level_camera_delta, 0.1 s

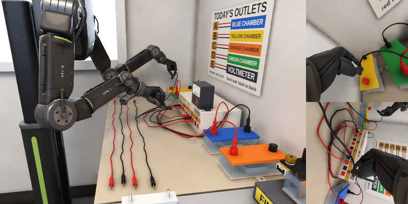R 46 290 870, 73 61 -31, 41 -3 91, 0, tips 15 32 104, 14 49 105, 6 37 57, -8 35 50, -18 34 46. L 127 237 1356, 21 97 11, -87 23 -44, 0, tips 16 -33 104, 14 -49 105, 5 -38 53, -8 -35 48, -18 -34 44. Base. Camera 410, 0 30 95, 100 0 0

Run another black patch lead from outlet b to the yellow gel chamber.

R508506566499474500501t500507498i501493498m500500500r500500500l500500500 L541487519480496490501t500494498i501507498r500501500l500501500 B500500500
